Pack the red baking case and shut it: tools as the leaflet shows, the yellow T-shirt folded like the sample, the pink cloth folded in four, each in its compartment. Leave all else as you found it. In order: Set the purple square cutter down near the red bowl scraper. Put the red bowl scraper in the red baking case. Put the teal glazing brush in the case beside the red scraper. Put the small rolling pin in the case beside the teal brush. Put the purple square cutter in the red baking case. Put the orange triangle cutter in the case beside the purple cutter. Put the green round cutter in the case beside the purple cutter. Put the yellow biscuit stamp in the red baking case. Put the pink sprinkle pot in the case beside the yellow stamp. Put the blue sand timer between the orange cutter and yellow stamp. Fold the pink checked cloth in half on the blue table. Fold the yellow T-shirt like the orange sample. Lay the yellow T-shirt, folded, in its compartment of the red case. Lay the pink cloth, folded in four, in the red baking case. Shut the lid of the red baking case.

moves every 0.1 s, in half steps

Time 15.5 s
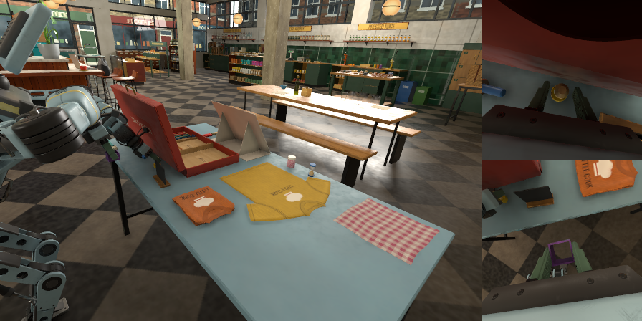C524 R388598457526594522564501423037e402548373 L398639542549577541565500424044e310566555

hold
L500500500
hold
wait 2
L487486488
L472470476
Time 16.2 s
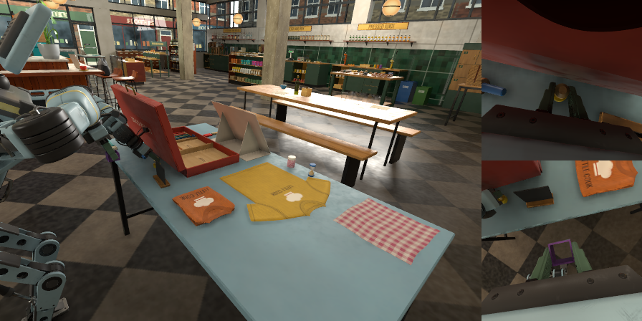C524 R388598457526594522564501423037e402548373 L397638541549577541564500424025e310565556

L460454469501502502500
L453446465501504502500e484450513
L446442473500506500500
L439446486500508500500
L430446499500510500500
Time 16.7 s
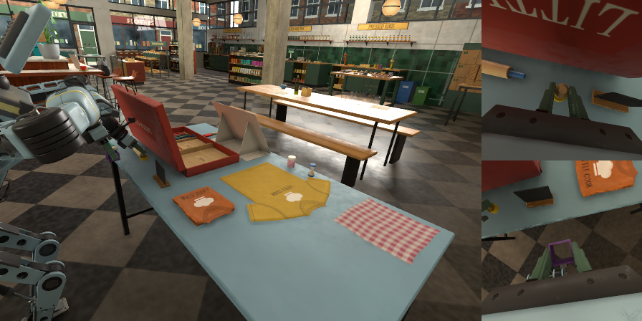C524 R388598457526594522564501423037e402548373 L383624534551576539561500421025e303553561

L423448512500510500500
L420448523501510502500
L420448531501510502500
L426448539498508501500
L431448546498508501500
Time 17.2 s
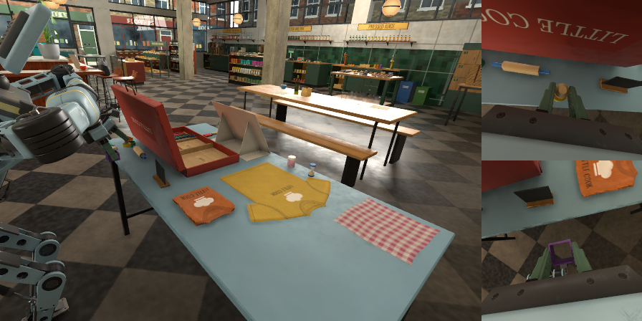C524 R388598457526594523564501423037e402548373 L362610540555577534553500415025e281543574

L442446549500510500500e398470529
L451446549502512499500
L456446551502510499500
L457446553502510499500
L455446554500510500500e402518514
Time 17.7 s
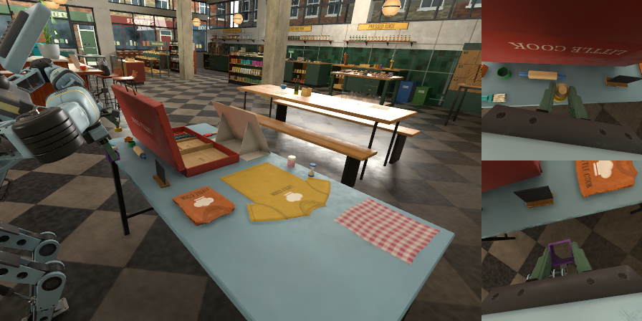C524 R388598457526594522564501423037e402548373 L348595554559576529544500410025e253538580

L454444555500510500500e403530511
L454444556502510499500e410536507
L455446554502510499500
L463458543502508499500
L475470530501506497500
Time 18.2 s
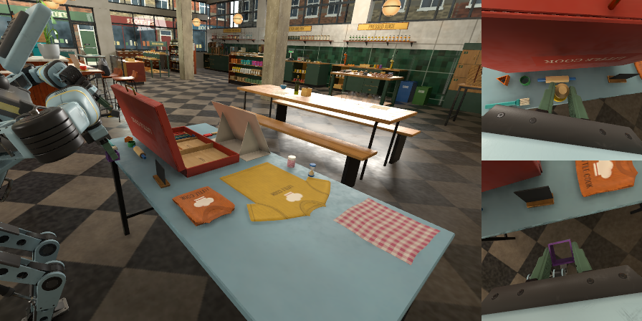C524 R388598457526594522564501423037e402548373 L337581567562575524536500407025e230545581

L488486515
L498496505
hold
hold
hold
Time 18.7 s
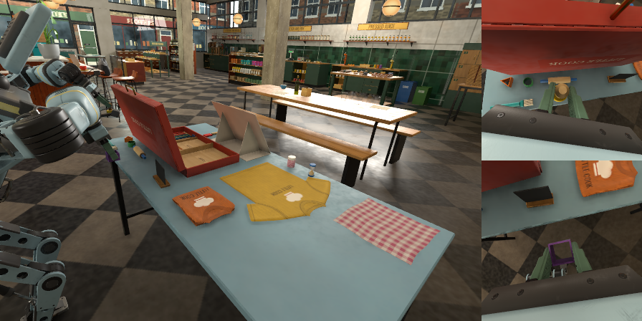C524 R388598457526594522564501423037e402548373 L335578570563574523534500406025e228546581

B500502500
B500504500
B500506500
L498500501 B500508500
B500511500
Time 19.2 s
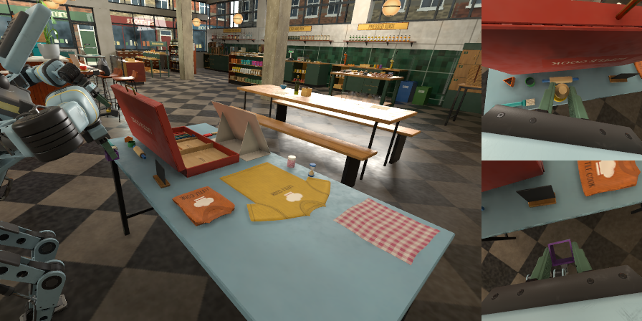C524 R386598459526594522564501423037e400548375 L333578572563574523534500406025e226546583

B500513500
B500516500
B500518500
B500520500
B500522500
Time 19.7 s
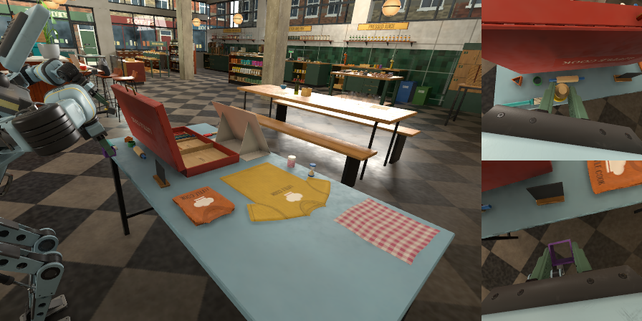C524 R380598466526594522564501423037e395548382 L327578580563574523534500406025e220546590

B500524500
B500526500
B500528500
B500529500
B500531500
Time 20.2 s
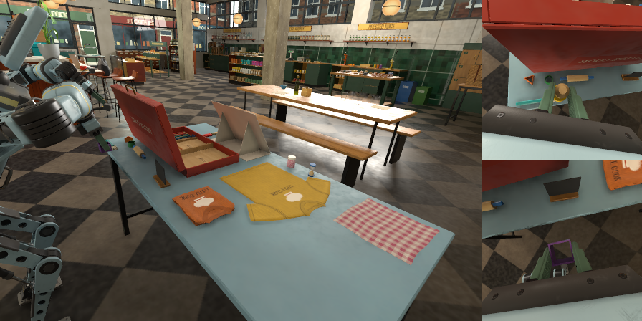C524 R370598478526594522564501423037e385548393 L317578591563574523534500406025e211546601

B500532500
B500534500
B500535500
B500537500
B500537500
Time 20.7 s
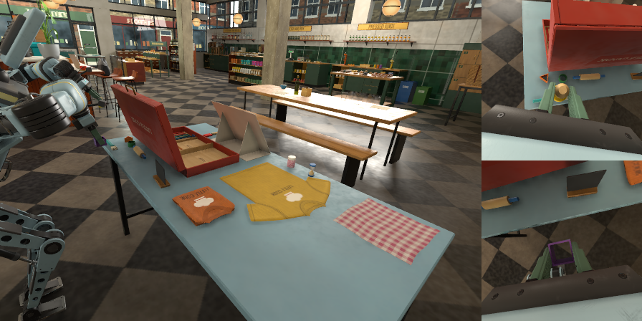C524 R357598493526594522564501423037e373548408 L305578606563574523534500406025e199546615

B500538500
B500539500
B500539500
B500539500
B500540500
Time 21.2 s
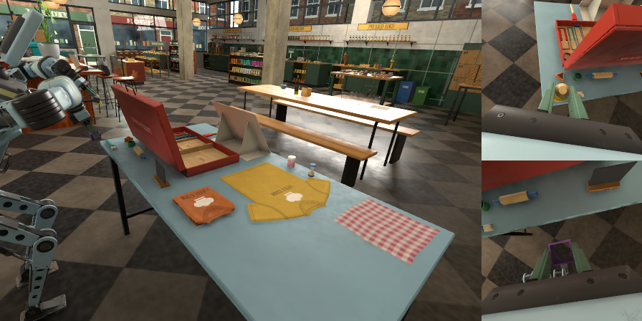C524 R345598508526594522564501423037e359548424 L292578621563574523534500406025e185546632

B500540500
B500539500
B500539500
B500539500
B500538500
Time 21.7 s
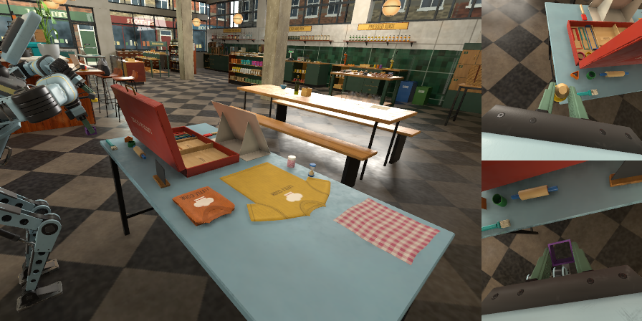C524 R330598526526594522564501423037e345548441 L277578639563574523534500406025e171546648

B500538500
B500537500
B500535500
B500534500
B500533500
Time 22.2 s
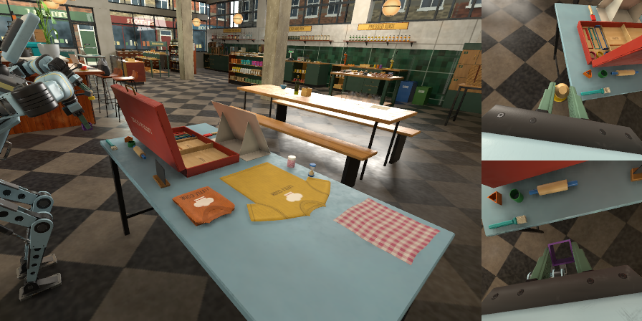C524 R317598541526594522564501423037e333548456 L264578654563574523534500406025e158546664

B500532500
B500530501
B500529500
B500527500
B500525500
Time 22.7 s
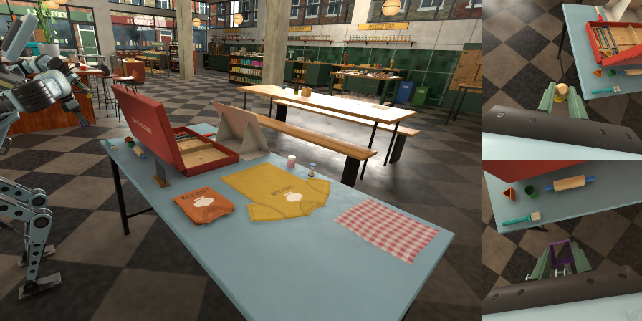C524 R307598554526594522564501423037e322548469 L254578667563574523534500406025e147546676

B500523500
B500520500
B500518500
B500516500
B500514500
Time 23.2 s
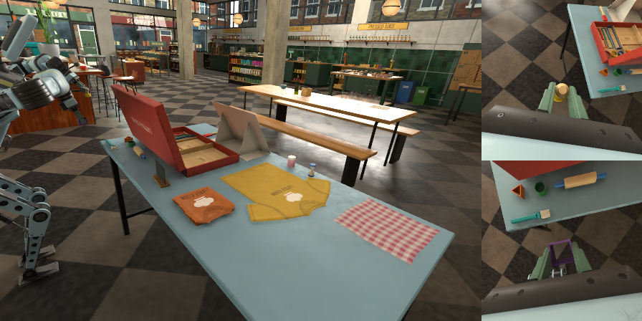C524 R301598561526594522564501423037e315548478 L248578674563574523534500406025e140546685

B500512500
B500510500
B500507500
B500504500
hold
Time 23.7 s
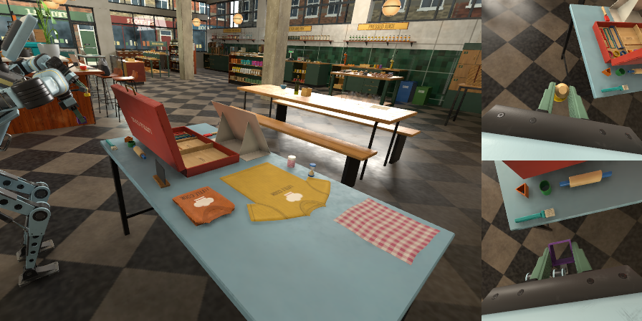C524 R298598565526594522564501423037e312548481 L245578678563574523534500406025e137546688

B500501499
B500503497
B500505495
B500506493
B500508490
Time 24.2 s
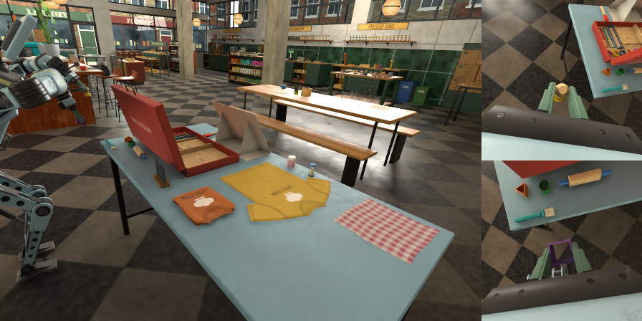C524 R297598564526594522563501423037e310548481 L245578678563574522533500406025e138546690

B500510487
B500512485
B500514483
B501516481
B501518479
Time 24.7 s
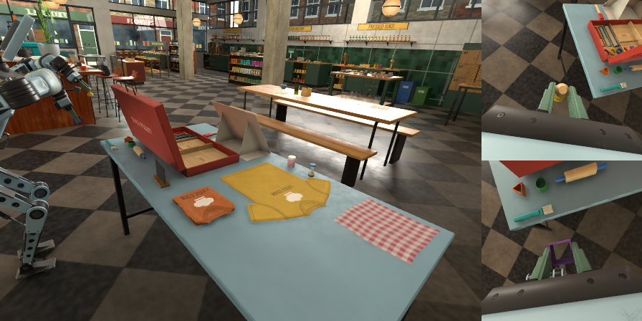C524 R293598563528594520558501418037e301548479 L249578680565574518527500404025e142546698

B500519477
B500520474
B501522472
B501524471
B501526469
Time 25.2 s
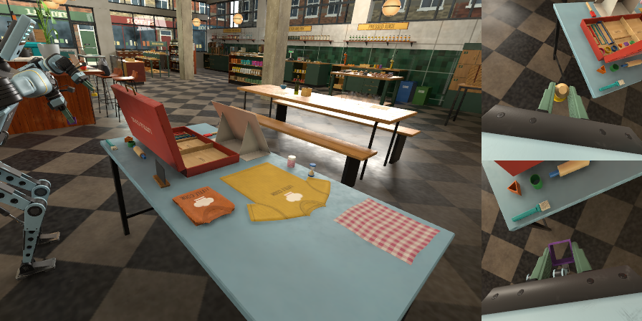C524 R286598561529594517549501413037e286548476 L255578682566574511516500401025e151546711

B501527467
B501529465
R500500500498500501500 B501530463
B501531461
B501532461
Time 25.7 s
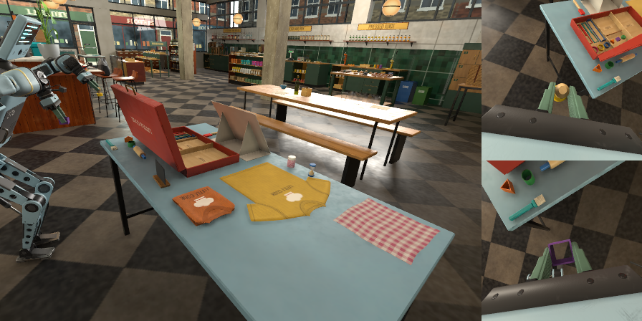C524 R278598560531594513538500407037e266547476 L262578684567574503504500400025e164546727

B501533459
B501534458
B501535457
B501536455
B502537454
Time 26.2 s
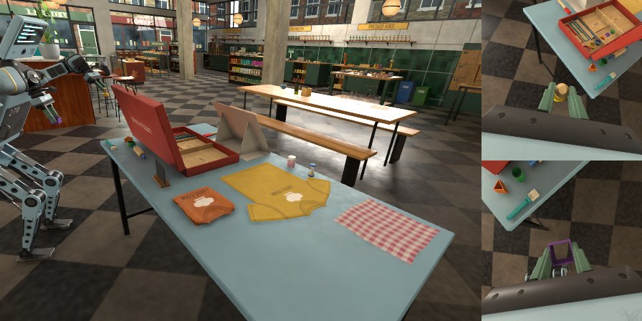C524 R266598559533594507520500402037e242547479 L273578684566574491486500401025e182546743

B502538453
B502539453
B502539453
B502539452
B501540451
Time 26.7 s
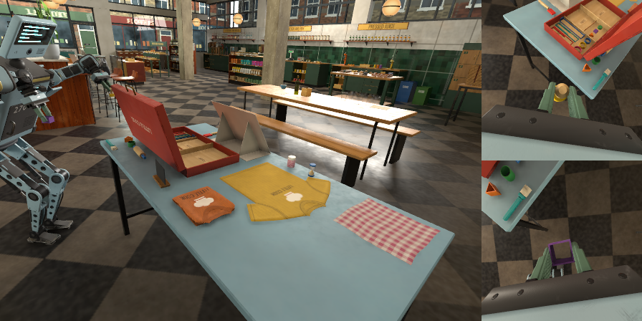C524 R255598562534594502504500400037e216547487 L283578683564574480470500405025e205546758

B501540451
B502540451
B502540450
B502540450
B502540451
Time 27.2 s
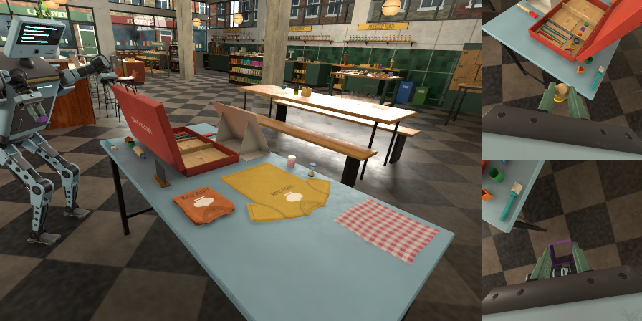C524 R243598566533594495483500401037e191547500 L295578680558574467450500413025e231546768

B502540451
B502539452
B502539452
B501539452
B501538453
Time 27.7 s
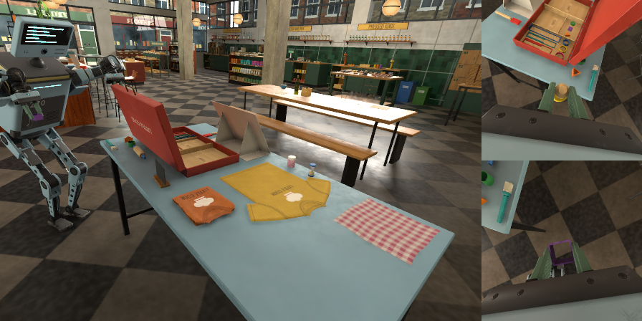C524 R232598573532594488465500406037e169547517 L305578674551574457435500424025e259546773

B502537454
B502537455
B501536456
B501535457
B501534458
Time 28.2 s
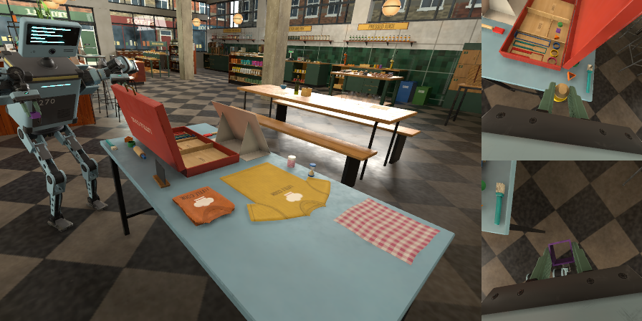C524 R224598580529594483450500414037e152547537 L313578668543574449423500436025e284546773

B501533459
B501532461
B502530463
B501529464
B501528465
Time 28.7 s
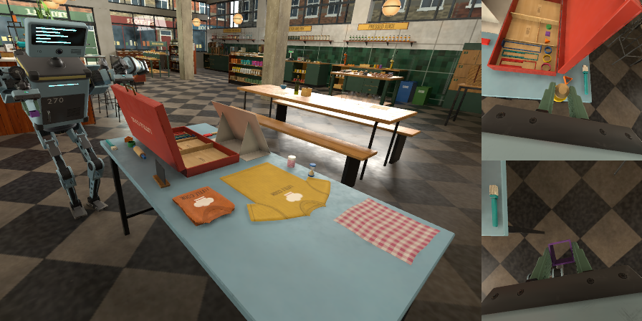C524 R218598587526594479438500422037e141547555 L319579661535574443415500448025e306546770

B501526468
B501525470
B500523471
B500522473
B500520476
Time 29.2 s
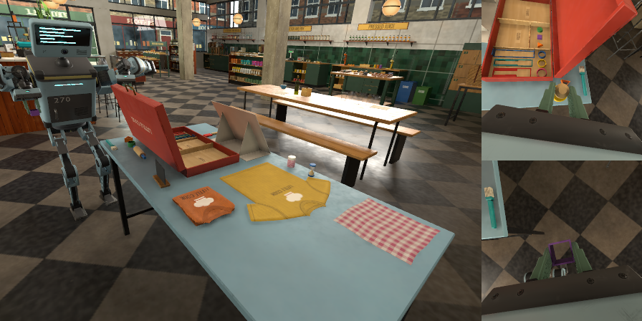C524 R214598594524594476429500429037e134547571 L322578656528574439409500458025e323546765

B501518478
B501516479
B500515481
B500513484
B500511487
